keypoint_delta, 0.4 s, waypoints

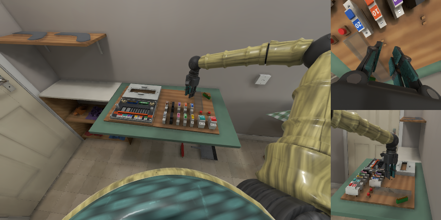R 185 517 672, 0 100 0, -58 0 81, 28. Base. Head -12 46. Camera 628, 0 72 69, 100 0 0

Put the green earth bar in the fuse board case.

R546504521482501492521501509 B500500500
